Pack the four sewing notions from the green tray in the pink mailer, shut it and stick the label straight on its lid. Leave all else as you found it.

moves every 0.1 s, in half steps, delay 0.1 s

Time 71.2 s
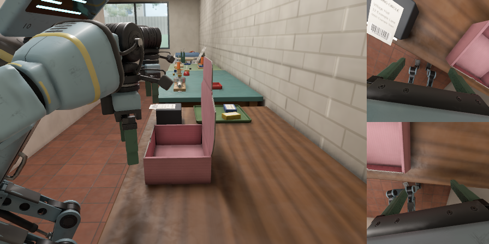C519 R471557366500600501532501405110e436525302 L472553472501600500532500405110e425511533

hold
L488496523501500497500
L466492558501500493500
L453488582502500490500
L451488587503500492500
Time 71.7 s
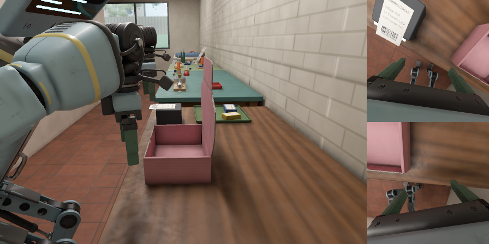C519 R471557366500600501532501405110e436525302 L467552480504600501532500405110e421511539

L452488586503500492500e430494574
L452488586505500491500
L452486584505500491500
L452488584503500492500
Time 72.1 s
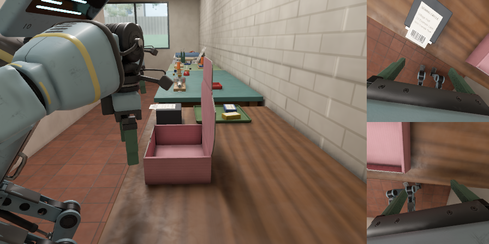C519 R471557366500600501532501405110e436525302 L456549499511599504532500405110e406511556

L452488584503500492500
L452488586503500492500
L452488586503500492500e406514545
L452488584505500491500e405512537
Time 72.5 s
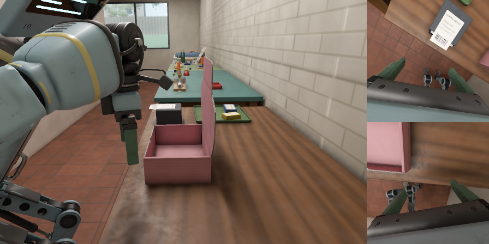C519 R471557366500600501532501405110e436525302 L445546518518598506532500405110e388514568

L452486584504500489500
L452486584502500490500
L452488586503500492500
L452488584505500491500
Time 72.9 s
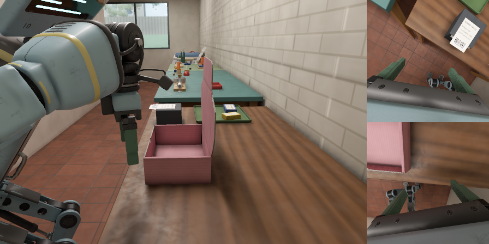C519 R471557366500600501532501405110e436525302 L435544537526596508532499405110e366518575

L452488584505500491500
L452488584503498492500
L466490563502498495500
L486496528
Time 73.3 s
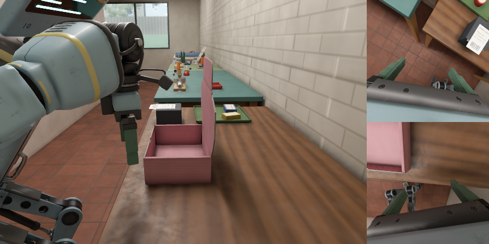C519 R471557366500600501532501405110e436525302 L424541555532594511533500405110e346525576

hold
hold
hold
B503500496
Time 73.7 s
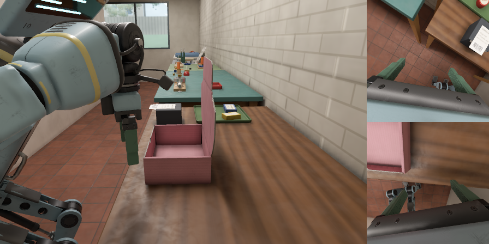C519 R471557366500600501532501405110e436525302 L423541556532594511532500405110e343526576

B509500484
B518499469
B527498454
B534497443
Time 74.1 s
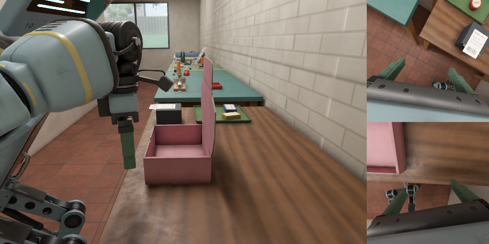C519 R471556360500600501525501403110e434525299 L436541553533594509526500404110e353526578

B539496435
B541496430
B541496429
B540496432
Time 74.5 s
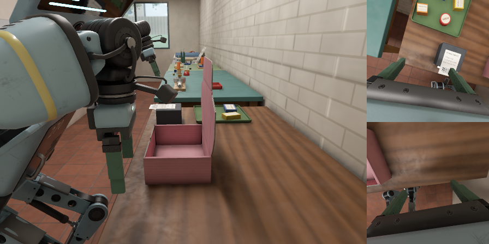C519 R473557341500600501505501400110e424525290 L477541537534594502506500400110e398526578

B536497439
B530498449
B522498462
B513499477
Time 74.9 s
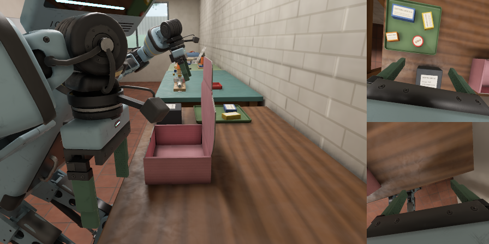C519 R471557325500600501488501401110e413525283 L509541517533594496489500401110e442526571

B505500491
L496498502
hold
hold
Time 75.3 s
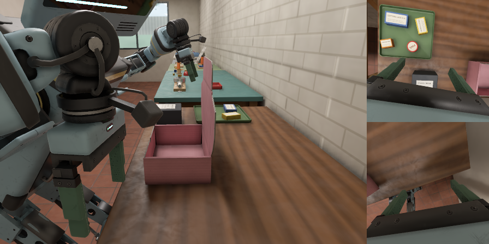C519 R470557322500600501485501401110e410525281 L513541514533594495486500401110e451526568

hold
hold
hold
L517508514503514503462
L535518526506530504500
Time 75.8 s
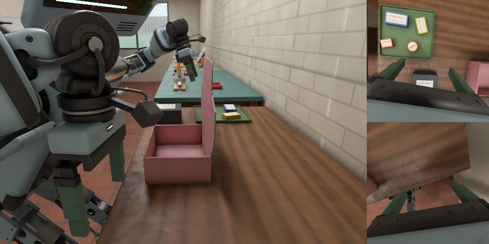C519 R470557322500600501485501401110e410525281 L513541514533594495486500401110e451526568

L544522531507536506500
L544522531507534506500
L541522530507534506500
L541522530507536506500
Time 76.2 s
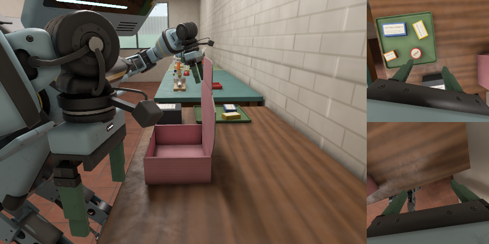C519 R470557322500600501485501401110e410525281 L522545520528596492463504407072e452527567

L542520532507536506500
L542520532507534506500
L542520532506534504500
L542520532508534503500
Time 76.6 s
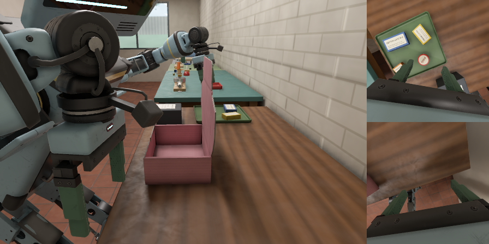C519 R470557322500600501485501401110e410525281 L531549527521597491439505421072e457527566

L540522533509534505500
L540522533507536506500
L542520532507536506500
Re500500500 L542520532509534505500e532492479
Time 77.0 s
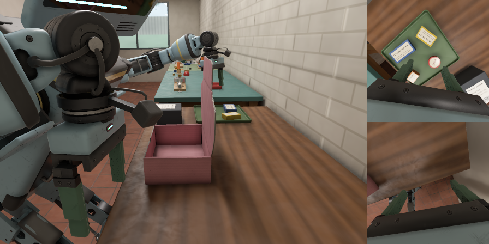C519 R470557322500600501485501401110e410525281 L540554534515599491420506440072e464527562

L542520532508534503500
L542520532506534504500
L542522532507536506500
L543520534509536505500
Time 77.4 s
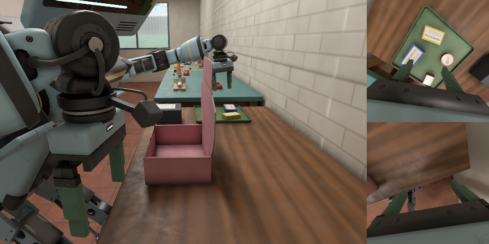C519 R470557322500600501485501401110e410525281 L549559541508599493407505463072e472526557

L543520534509534505500
L542522532507534506500
L543522534507536506500
L540518533508534503500
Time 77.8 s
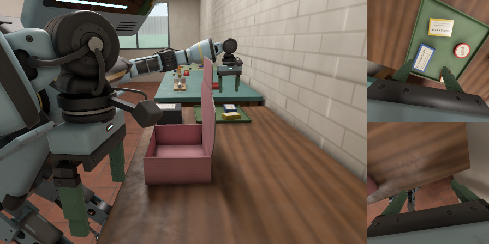C519 R470557322500600501485501401110e410525281 L559563548502600496401502489072e482526549

L524510520505520502500
hold
hold
hold
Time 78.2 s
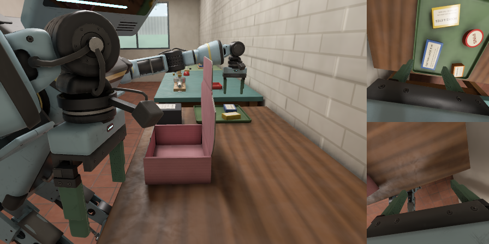C519 R470557322500600501485501401110e410525281 L564566553499600500400499505072e490525540

L493542494499502498500
L486580489
L486582493500502500500e478532529
L494562496
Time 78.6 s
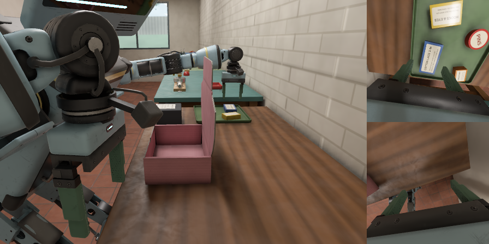C519 R470557322500600501485501401110e410525281 L563574552500600500400500505072e486530545

L498552496
L499548498
L498532501
hold
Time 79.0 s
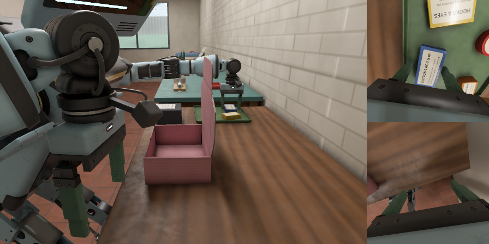C519 R470557322500600501485501401110e410525281 L562587551500600500400500506072e485534547

L500500500
L500498500500500500497
hold
L500500500500500500497
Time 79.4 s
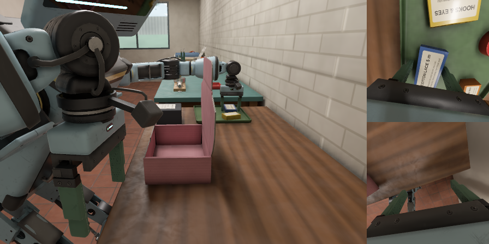C519 R470557322500600501485501401110e410525281 L562588551500600500400500506070e485535547

L500500500500500500497
L500500500500500500497
L500500500500500500497
L500500500500500500497
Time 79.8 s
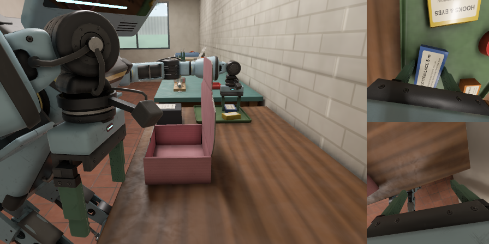C519 R470557322500600501485501401110e410525281 L562588551500600500400500506064e485535547

L500500500500500500497
L500500500500500500497
L500500500500500500497
L500500500500500500497
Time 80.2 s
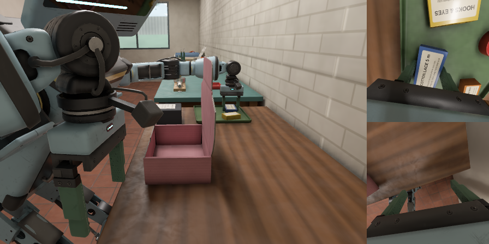C519 R470557322500600501485501401110e410525281 L562588551500600500400500506058e485535547

L500500500500500500497
L500500500500500500497
hold
L500500500500500500497
L500500500500500500497
L500500500500500500497
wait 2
L500456500500500500497
